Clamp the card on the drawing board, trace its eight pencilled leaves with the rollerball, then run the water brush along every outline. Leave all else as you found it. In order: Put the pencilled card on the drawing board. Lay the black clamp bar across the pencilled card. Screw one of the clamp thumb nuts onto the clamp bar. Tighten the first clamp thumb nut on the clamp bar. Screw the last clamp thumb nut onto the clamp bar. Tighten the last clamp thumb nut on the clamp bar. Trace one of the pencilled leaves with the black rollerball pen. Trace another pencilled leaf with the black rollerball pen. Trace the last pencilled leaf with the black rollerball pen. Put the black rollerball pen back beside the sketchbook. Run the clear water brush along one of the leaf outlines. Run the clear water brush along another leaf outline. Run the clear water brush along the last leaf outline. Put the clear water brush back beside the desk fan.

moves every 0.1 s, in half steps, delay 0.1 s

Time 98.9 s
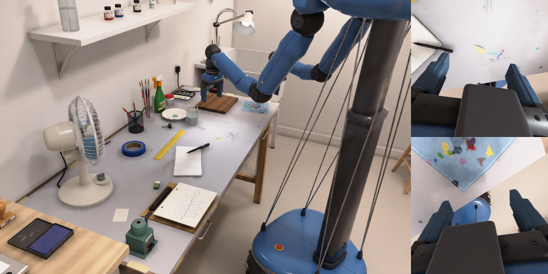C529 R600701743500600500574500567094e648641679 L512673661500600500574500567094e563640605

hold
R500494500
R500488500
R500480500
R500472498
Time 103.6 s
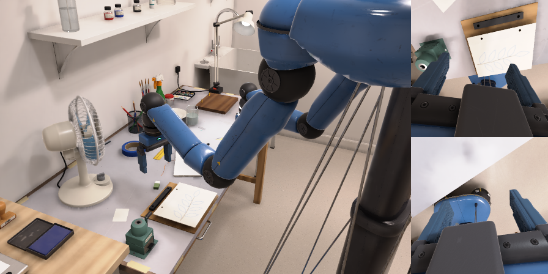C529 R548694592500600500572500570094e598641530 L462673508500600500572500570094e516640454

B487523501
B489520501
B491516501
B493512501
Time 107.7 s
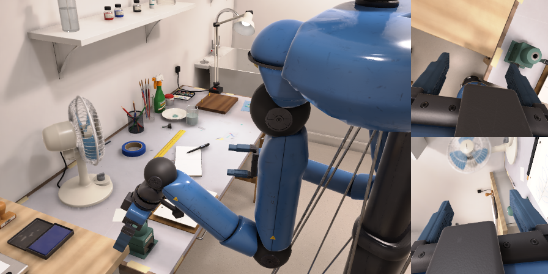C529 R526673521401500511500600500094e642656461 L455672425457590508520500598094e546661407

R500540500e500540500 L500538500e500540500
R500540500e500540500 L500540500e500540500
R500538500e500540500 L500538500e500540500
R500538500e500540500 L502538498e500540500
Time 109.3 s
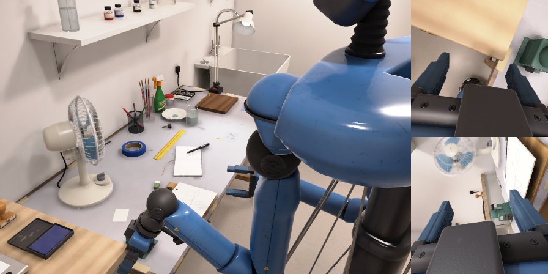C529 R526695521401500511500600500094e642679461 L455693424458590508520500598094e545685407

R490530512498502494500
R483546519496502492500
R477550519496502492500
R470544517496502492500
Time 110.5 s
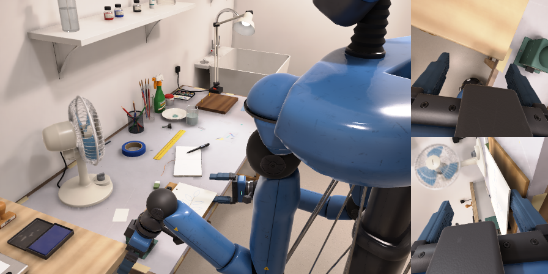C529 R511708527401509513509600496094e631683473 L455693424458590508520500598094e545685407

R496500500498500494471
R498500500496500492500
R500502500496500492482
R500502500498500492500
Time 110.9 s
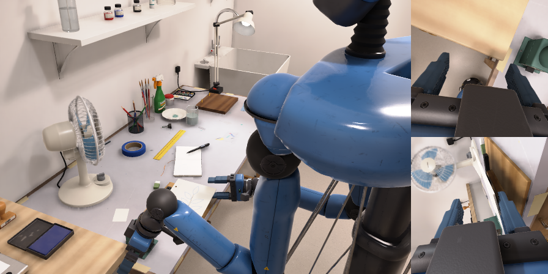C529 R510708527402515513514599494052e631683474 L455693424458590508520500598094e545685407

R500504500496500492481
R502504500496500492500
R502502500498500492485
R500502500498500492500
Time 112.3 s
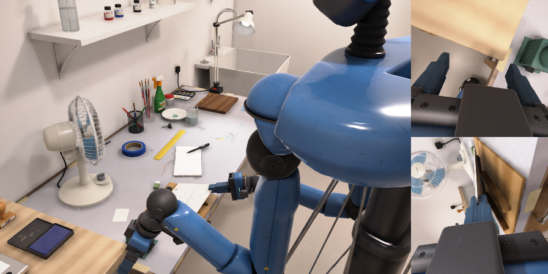C529 R510710527404524512523597490002e631683474 L455693424458590508520500598094e545685407

R500486500 L500496500
R500470500 L500494500
R502454500 L500494500
R502436500 L500494500
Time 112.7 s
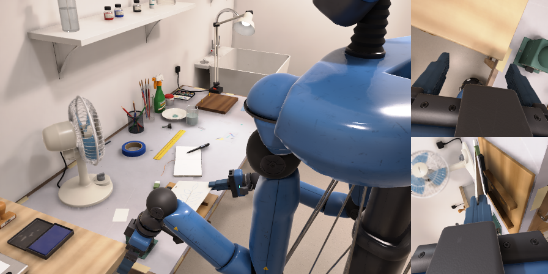C529 R510705527404525512524597489002e631683474 L455692425457590508520500598094e544685407

R500422500
R498422500
R498430500
R500448500
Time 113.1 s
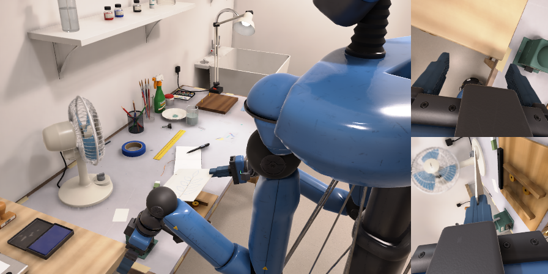C529 R510689527404525512524597489002e631683473 L455692424458590508520500598094e544685407

R500468500
R500484500
hold
hold
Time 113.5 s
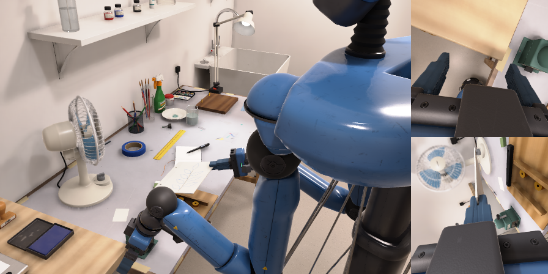C529 R510683527404525512524597489002e630684474 L455692425458590508520500598094e544685407

hold
B500499500
B502495501
B505490501
L502498502 B508484502
B510478502
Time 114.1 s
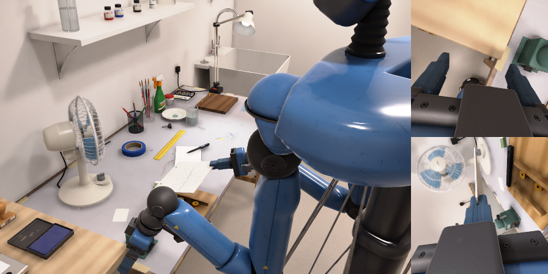C529 R511683529404525512524597490002e631684476 L456692426458590509520500598094e545685409

B512472503
B515468503
B517463504
B519459505
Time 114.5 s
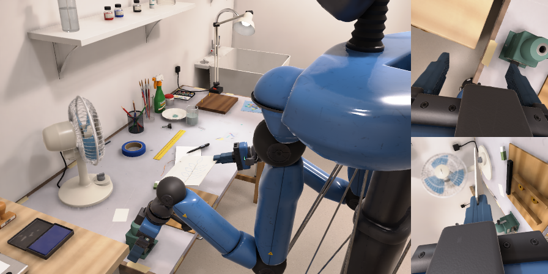C529 R515683540404525511524597490002e635684488 L460692437457590508519500598094e550685421

B520455505
B522451505
B524447506
B526444506
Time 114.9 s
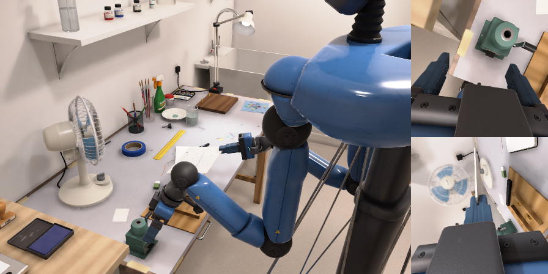C529 R521683559404525510524597490002e642684509 L468692455457590507518500598094e558685440

B527442506
B528440507
R500500500 B529438507
B529436507
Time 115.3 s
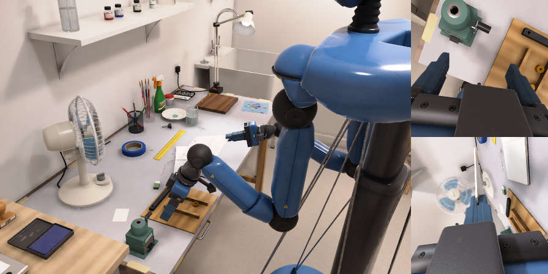C529 R528683585403525508524597491002e650684537 L477692479457590506516500599094e567685466

B530435507
B530434507
B530434507
B530435507
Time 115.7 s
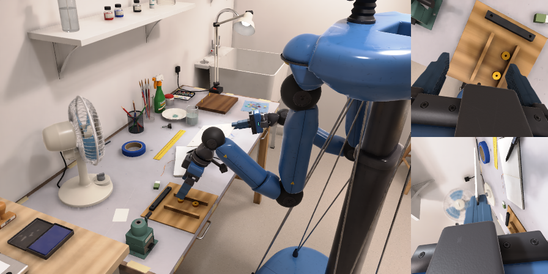C529 R536683613403525506524597491002e659683568 L488692507457590506513500599094e578685495

B530436507
B529438507
B528440507
B526442506
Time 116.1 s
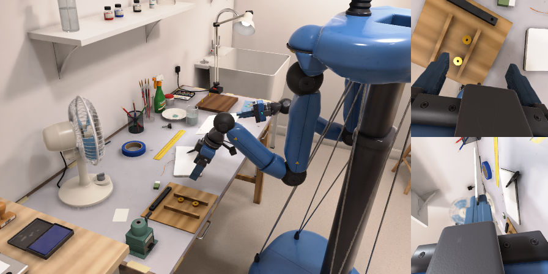C529 R543683641403525503524597492002e667683599 L497692534457590504511500599094e587685525

B525444506
B524447506
B523451506
B521455505
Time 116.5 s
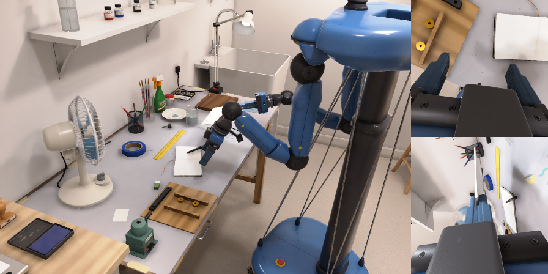C529 R549683666403525502524597492002e674683626 L505692558457590504509500600094e595685550

B519459504
B516463504
B514468503
B512473503
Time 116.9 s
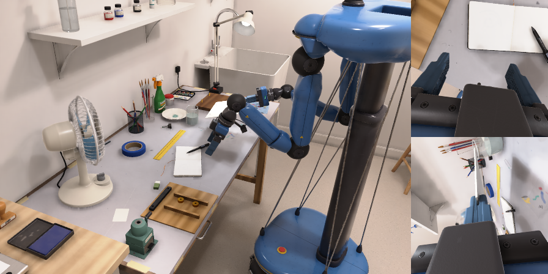C529 R552684685403525500525597492002e678683646 L510692576457590503508501600094e601685569

B510479502
B508484502
B505489501
B502494501
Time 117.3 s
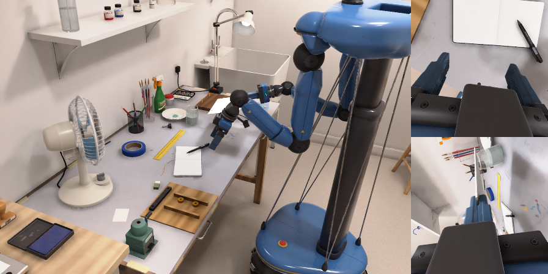C529 R554683695403525499525597492002e680683657 L513692586457590503507501600094e603685580

hold
hold
hold
hold
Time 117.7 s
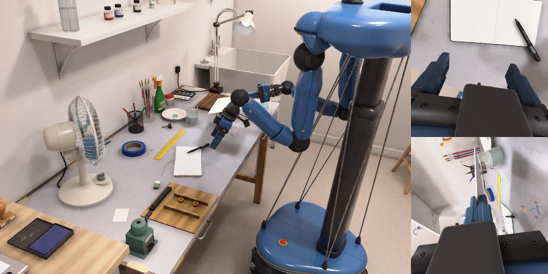C529 R555683696403525499525597493002e681683659 L513692587457590503507500600094e604685581

hold
hold
hold
hold
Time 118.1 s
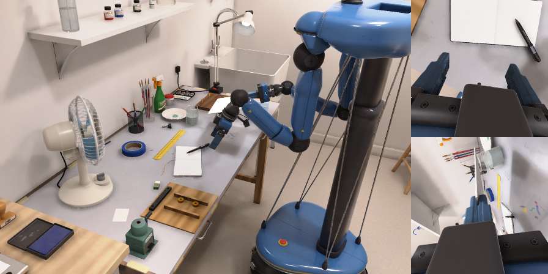C529 R555683696403525499525597493002e681683659 L513692587457590503507500600094e604685581

R498502510
R499506524
R497514546500502502500
R494520566502504504500
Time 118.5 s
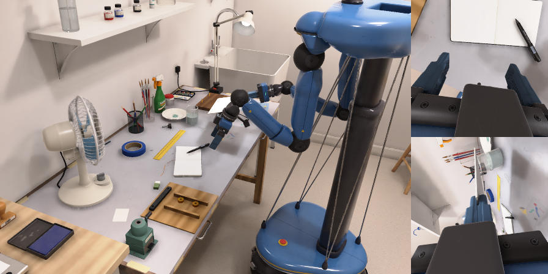C529 R555684698403525499525597493002e679684659 L513692587457590503507500600094e604685581

R493524584502504504500
R491528594502506504500
R491528598502506506500
R493528596502506506500
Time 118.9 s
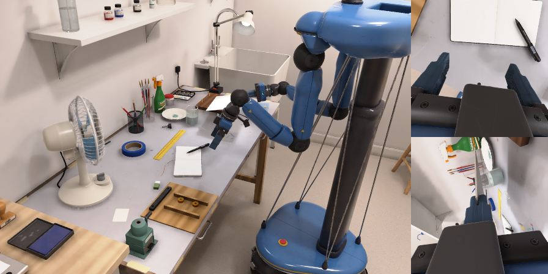C529 R553689716402522502522597493002e671685663 L513692587457590503507500600094e604685581

R493526596502506504500
R493524598502506504500
R493520600502506504500
R491514600500506504500
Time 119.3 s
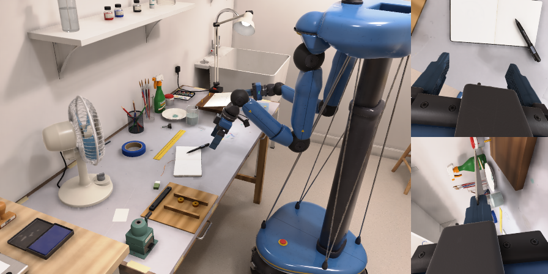C529 R551695737402518506517598494002e661684673 L513692587457590503507500600094e604685581

R491512596500506504500
R493516590502506504500
R496526576502504504500
R496532560
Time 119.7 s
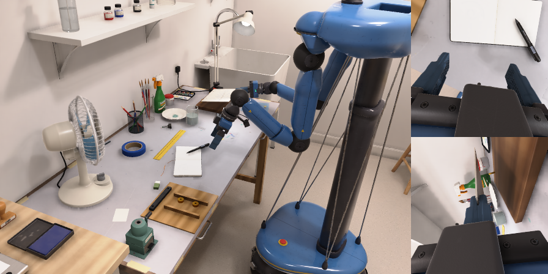C529 R549699759402514510514599495002e652681687 L513692587457590503507500600094e604685581

R497528538500502500500
R499520520
R500510508
R500502502
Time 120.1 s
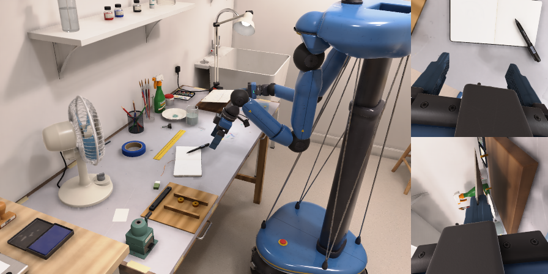C529 R548705768402513512513599495002e648678696 L513692587457590503507500600094e604685581

hold
hold
R496498502
R492500506
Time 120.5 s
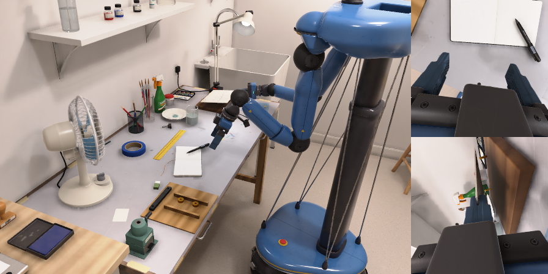C529 R548706769402514512513599495002e648678697 L513692587457590503507500600094e604685581

R486500512500502502500
R482502517
R482502517500502500500
R486502512
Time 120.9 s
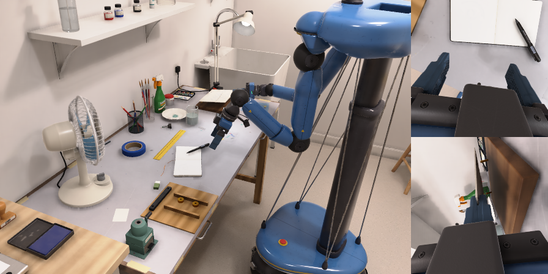C529 R545706771402513513512599495002e645676700 L513692587457590503507500600094e604685581

R492504506
R498506502
R500506500
R500508500
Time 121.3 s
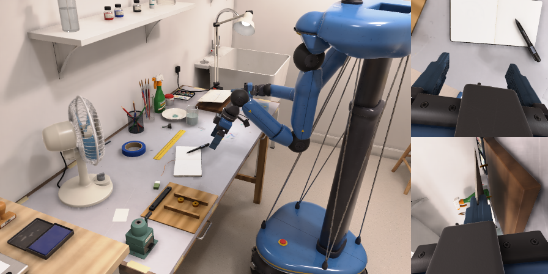C529 R543707773402513513513599495002e643674702 L513692587457590503507500600094e604685581

R500512500
R500514500
R500514500500500500500
R500514498
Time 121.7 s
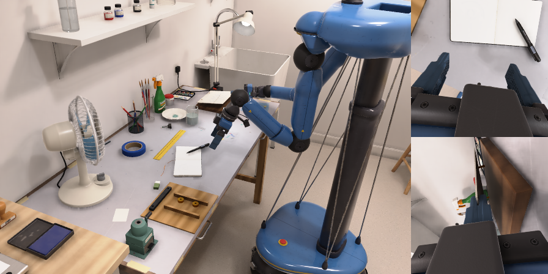C529 R543710773402513513512599495002e642673703 L513692587457590503507500600094e604685581

R500510498
R500506500
hold
hold
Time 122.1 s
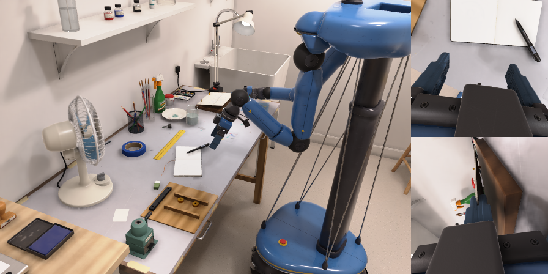C529 R543712773402513514513599495002e642673704 L513692587457590503507500600094e604685581

hold
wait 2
R502496498
hold
hold
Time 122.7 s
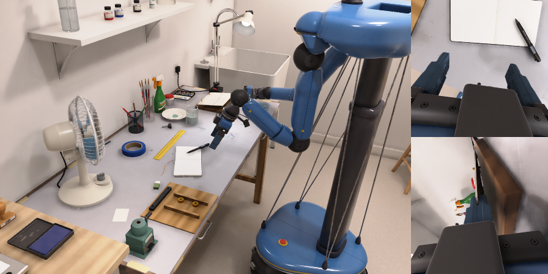C529 R543712773402513513513599495002e642673704 L513692587457590503507500600094e604685581

R500500500
hold
R500500500500500500510 L500500498
L494500490502496498500
L485502480504492498482
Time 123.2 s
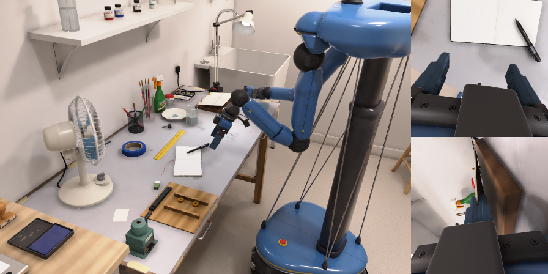C529 R543712773402513513513599495002e642673704 L513692586457590503507500600094e604685581

R502500498500500498500 L471506465510482494500
R504502498498500496500 L458508447514472492466
R508504498496500494500 L446508436520462489500
R512504498496500490500 L440510428526456489500
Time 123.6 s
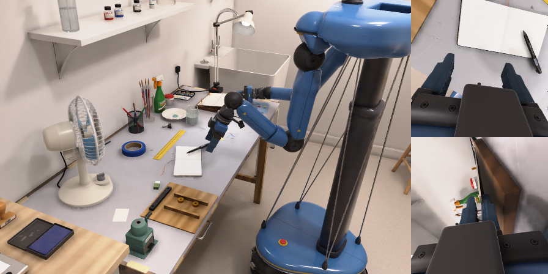C529 R544713773402515513514599494012e642673703 L507693579460592504493493600072e596685581

R518504497494500484500 L438510424526452489500
R524500497493500482500 L438510426526452491500
R528496495493500482500 L438512426524452489500
R528490495494500484500 L440514424520452485500
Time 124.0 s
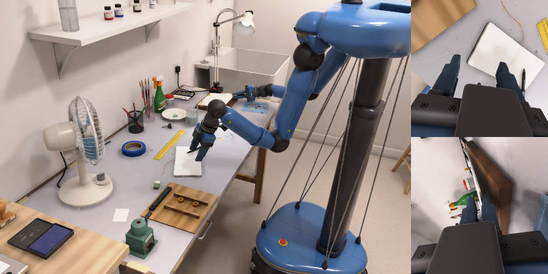C529 R548713772404526512525596490012e645675700 L493695563466594509459476588060e579682575

R530478495496500486500 L442516424513452480500
R536464495498500490512 L446518426507454474500
R546456491500502490500 L448518430499456470500
R554456486504504486540 L452516433493458468500
